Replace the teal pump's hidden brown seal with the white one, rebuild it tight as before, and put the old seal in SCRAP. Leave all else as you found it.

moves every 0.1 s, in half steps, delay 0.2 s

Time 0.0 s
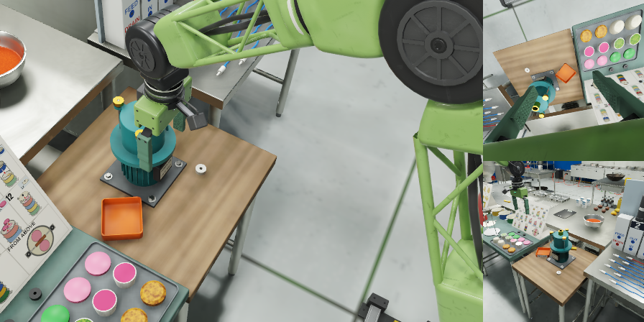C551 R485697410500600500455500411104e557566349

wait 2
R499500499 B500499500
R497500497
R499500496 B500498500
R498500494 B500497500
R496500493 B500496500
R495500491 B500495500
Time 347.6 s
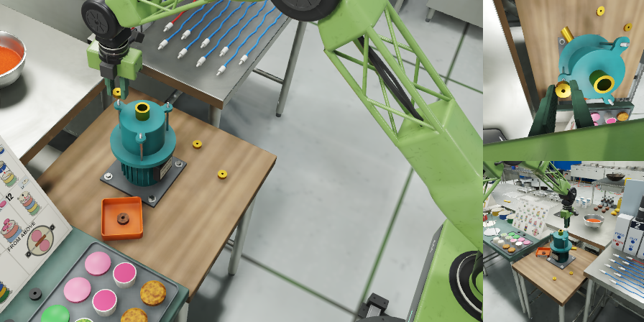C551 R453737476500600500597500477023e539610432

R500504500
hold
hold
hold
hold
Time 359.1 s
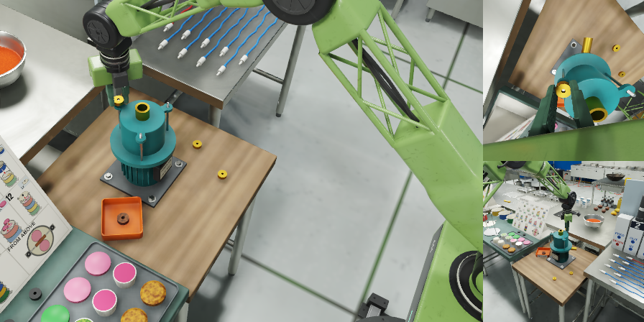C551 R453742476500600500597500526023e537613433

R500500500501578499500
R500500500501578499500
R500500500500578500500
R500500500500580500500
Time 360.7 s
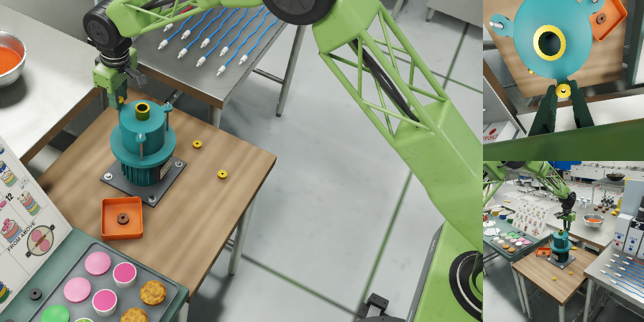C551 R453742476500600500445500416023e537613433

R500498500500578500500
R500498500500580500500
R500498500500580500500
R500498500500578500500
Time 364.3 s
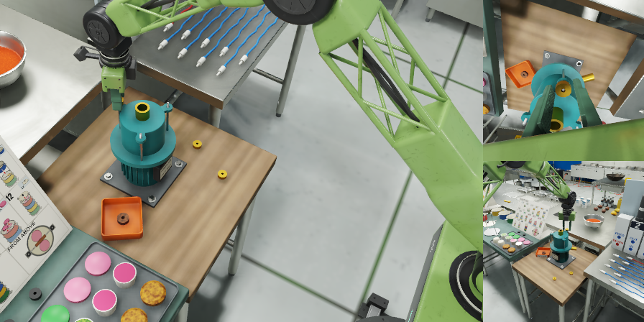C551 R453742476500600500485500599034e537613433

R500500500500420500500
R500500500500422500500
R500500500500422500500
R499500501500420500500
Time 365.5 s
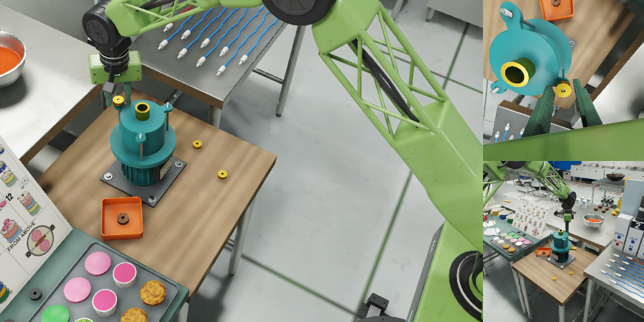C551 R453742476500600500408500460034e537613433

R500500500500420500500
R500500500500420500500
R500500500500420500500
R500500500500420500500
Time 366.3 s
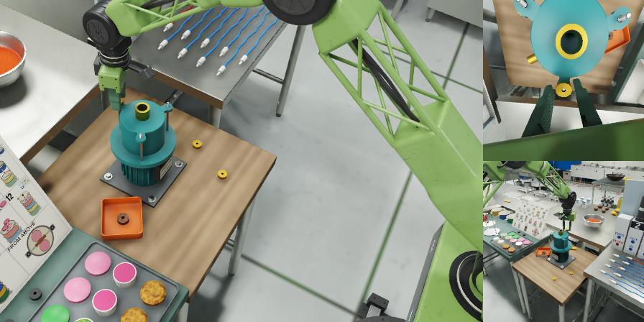C551 R453742476500600500507500400034e537613433

R500500500500420500500
R500500500500420500500
R500500500499420501500
R500500500499420501500
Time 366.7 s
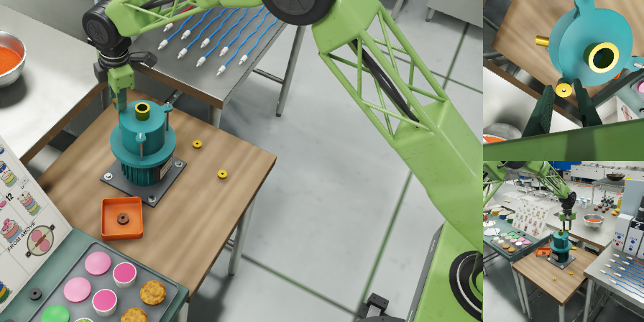C551 R453742476500600500562500422034e537613433

R500500500500420500500
R500500500500420500500
R500500500500420500500
R500500500500422500500
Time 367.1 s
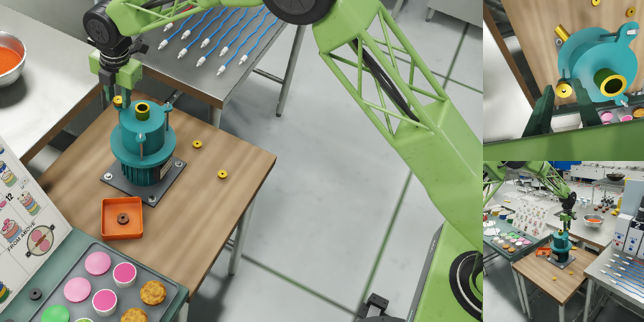C551 R453742476500600500596500472034e537613433

R500500500500422500500
R500500500500420500500
R500500500500420500500
R501500499499434501500
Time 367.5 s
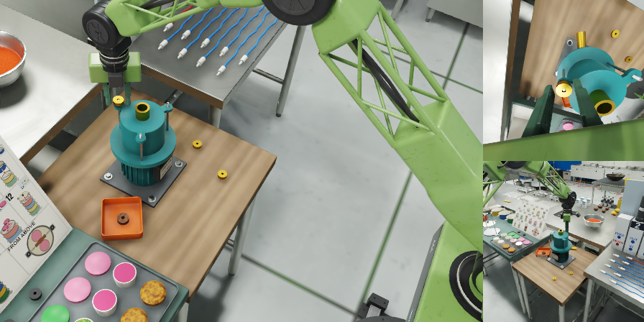C551 R453742476500600500595500532034e537613433

R500500500499464501500
hold
R500500500
R500500500500500500466
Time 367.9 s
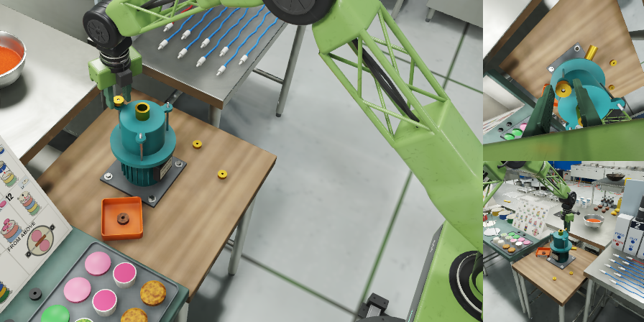C551 R453742476500600500575500566034e537613433

R500500500
hold
hold
hold
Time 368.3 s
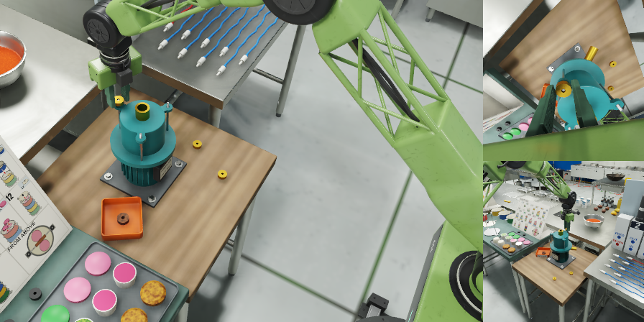C551 R453742476500600500575500566024e537613433

hold
R500500500500514500500
R500500500500544500500
R500500500500568500500
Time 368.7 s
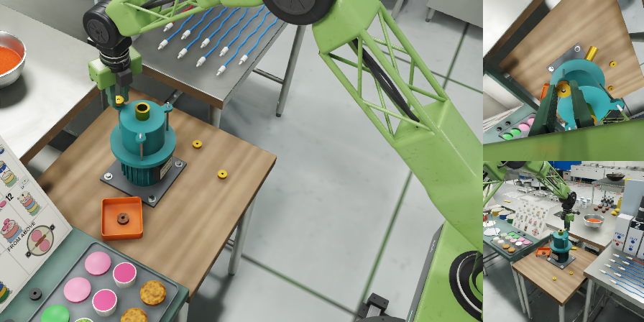C551 R453742476500600500576500565023e537613433

R500500500501578499500
R500500500501580499500
R500500500500578500500
R500500500500578500500
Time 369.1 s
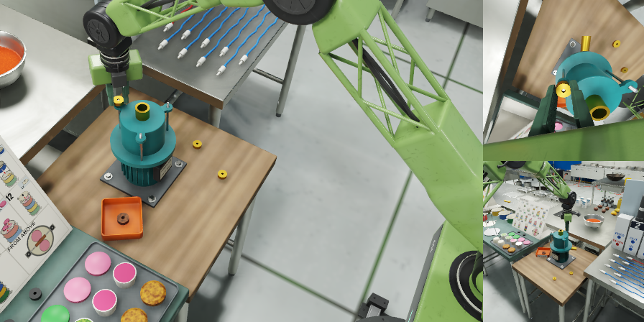C551 R453742476500600500598500519023e538613433

R500500500501578499500
R500500500500578500500
R500500500500580500500
R500500500500580500500
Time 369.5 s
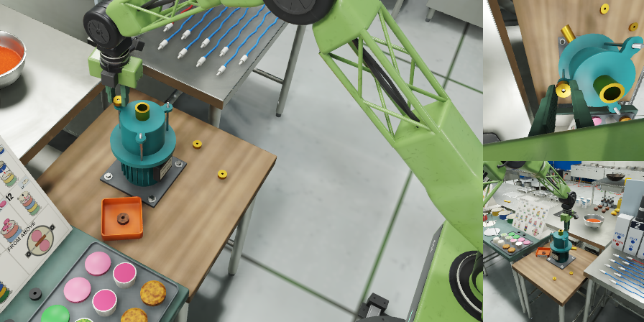C551 R453742476500600500592500460023e538612433

R500500500500578500500
R500500500500578500500
R500500500500580500500
R500500500500580500500
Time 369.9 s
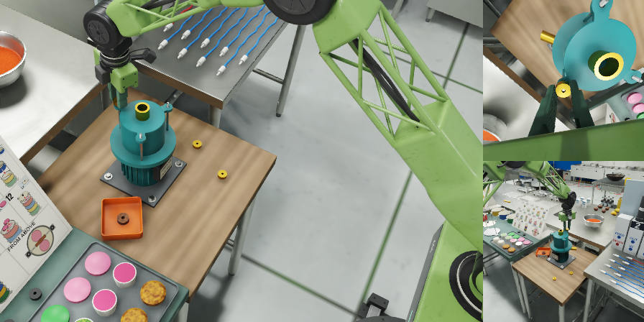C551 R453742476500600500553500415023e538612433

R500500500500578500500
R500500500500578500500
R500500500500578500500
R500500500500580500500
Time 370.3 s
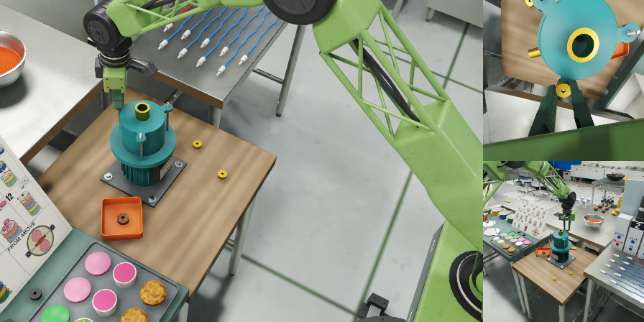C551 R453742476500600500495500400023e538612433

R500500500500580500500
R500500500500578500500
R499500501500578500500
R499500501499578499500
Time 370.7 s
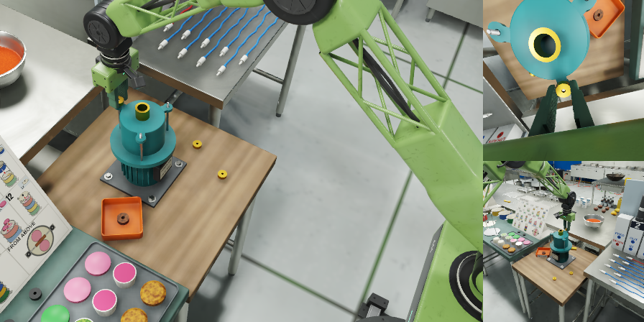C551 R453742476500600500439500421023e538612433

R499500501500580500500
R499500501500580500500
R499500501500578500500
R499500501500578500500
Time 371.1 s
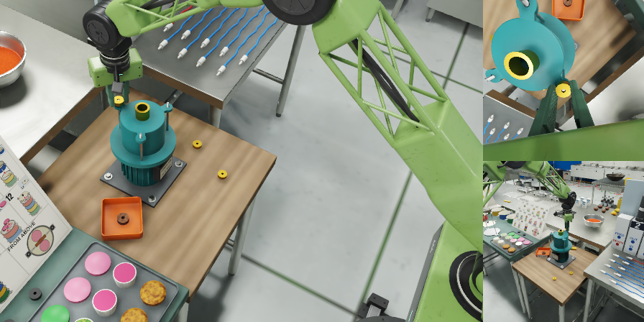C551 R453742476500600500405500470023e537613433

R500500500500578500500
R500500500500580500500
R501498501500580500500
R501498501500578500500
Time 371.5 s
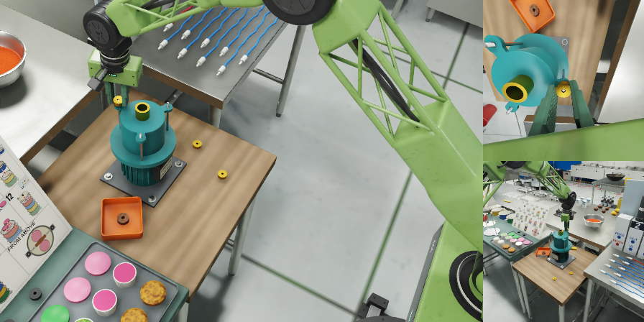C551 R453742476500600500404500529023e537613433

R501498501501578499500
R500498500501578499500
R500498500500578500500
R501498501500580500500
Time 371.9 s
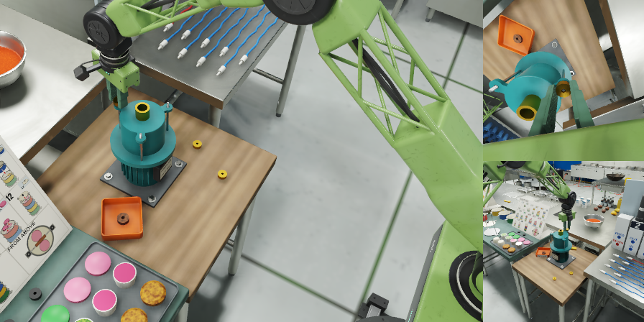C551 R453742476500600500437500578023e537613433

R501498501500580500500
R500498500500576500500
R500498500500548500500
hold
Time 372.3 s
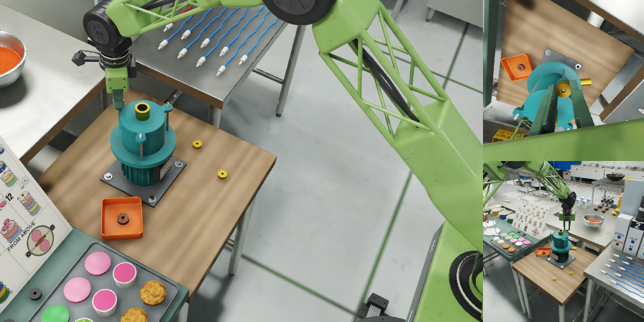C551 R453742476500600500493500600023e537613433

R501498501500502500500
hold
R500498500500500500511
hold
hold
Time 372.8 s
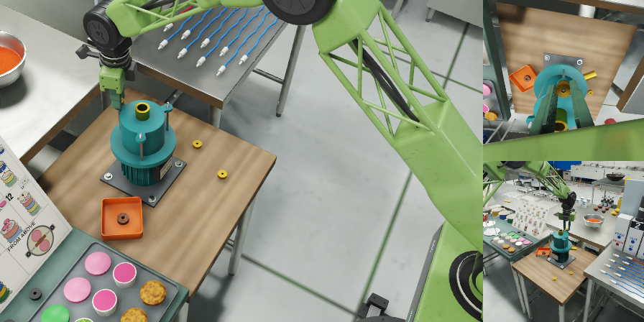C551 R453742476500600500507500600023e537613433

hold
hold
hold
hold
R500502500500488500500
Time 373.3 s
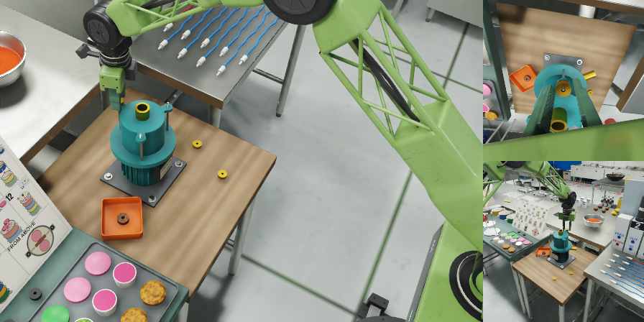C551 R453742476500600500507500600034e538612433

R500502500500470500500
R500502500500448500500
R500500500500430500500
R500500500500422500500
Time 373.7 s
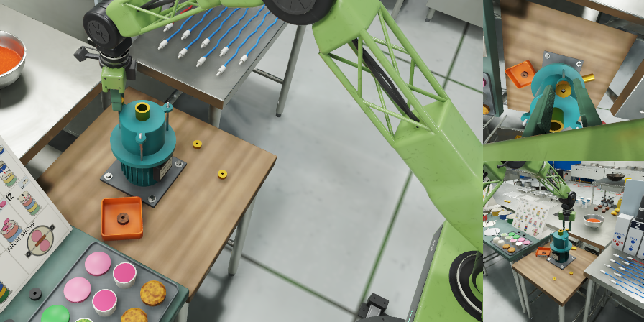C551 R453742476500600500484500599034e537613433

R500500500500420500500
R500500500500420500500
R500500500500420500500
R500500500500422500500
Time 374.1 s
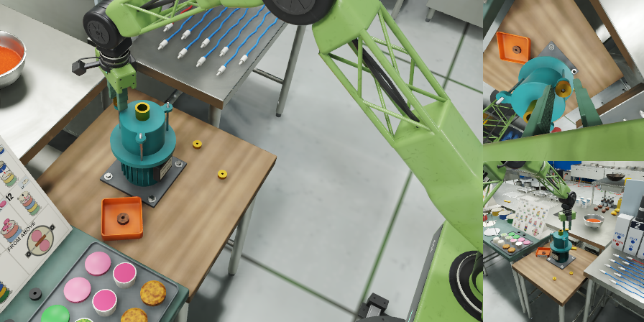C551 R453742476500600500431500572034e537613433

R500500500500422500500
R500500500500420500500
R500500500500420500500
R500500500500420500500
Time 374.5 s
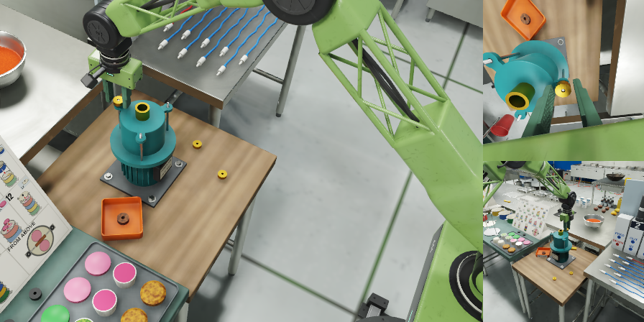C551 R453742476500600500402500520034e537613433

R500500500500420500500
R500500500500420500500
R500500500500420500500
R500500500500420500500
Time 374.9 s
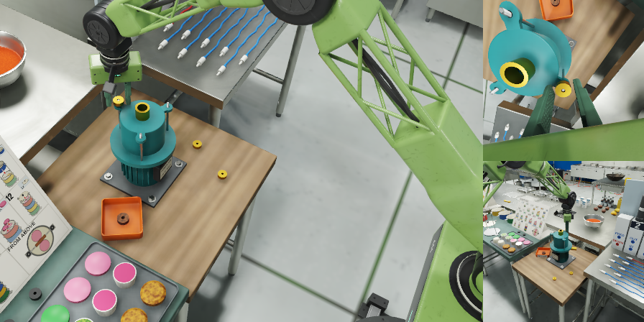C551 R453742476500600500408500460034e537613433

R500500500500422500500
R500500500500422500500
R500500500500420500500
R500500500500420500500
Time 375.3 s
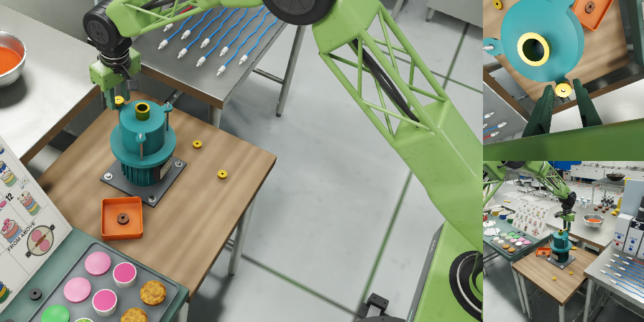C551 R453742476500600500448500415034e537613433

R500500500500420500500
R500500500500420500500
R500500500500420500500
R500500500500420500500
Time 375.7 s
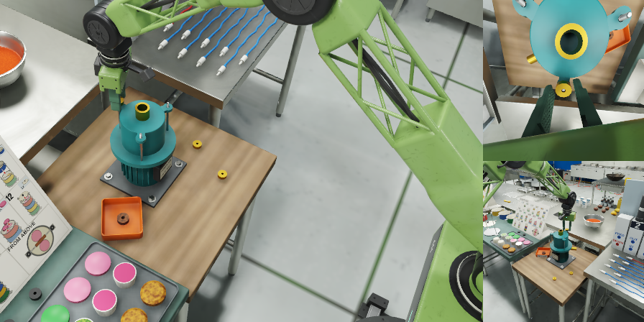C551 R453742476500600500506500400034e537613433

R500500500500422500500
R500500500500422500500
R500500500500420500500
R500500500500420500500
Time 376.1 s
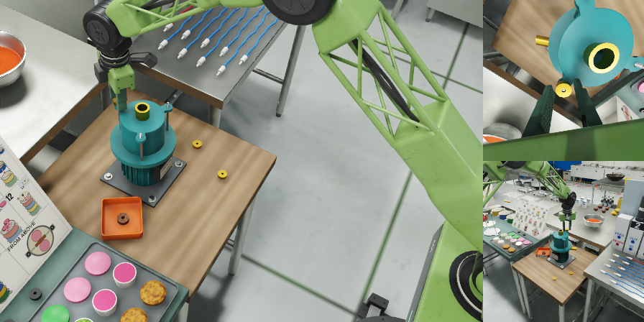C551 R453742476500600500562500422034e537613433

R500500500500420500500
R500500500500420500500
R500500500500420500500
R500500500500420500500
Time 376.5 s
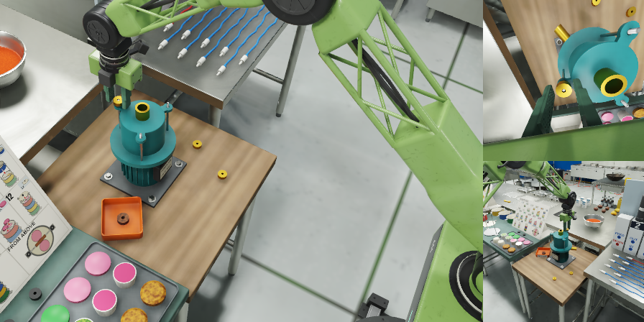C551 R453742476500600500596500472034e537613433

R500500500500420500500
R500500500500422500500
R500500500500422500500
R500500500500422500500
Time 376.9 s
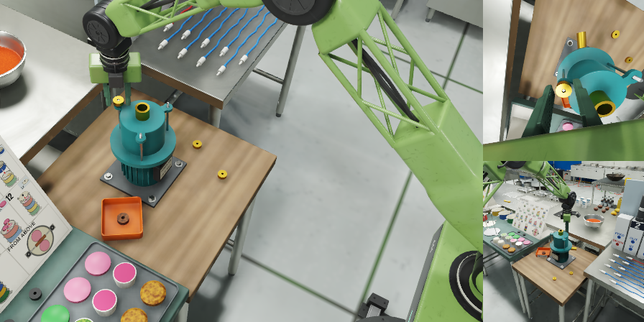C551 R453742476500600500595500532034e537613433

R500500500500448500500
R500500500500480500500
hold
R500500500500500500466
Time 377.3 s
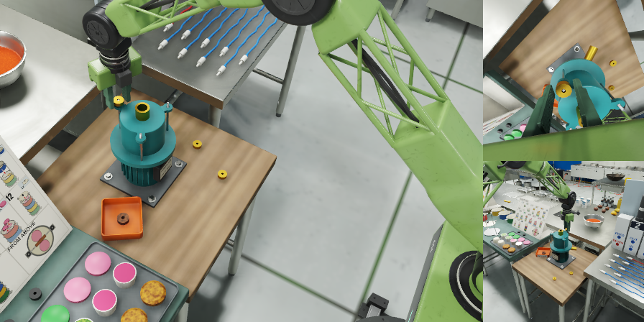C551 R453742476500600500576500566034e537613433

hold
hold
hold
hold
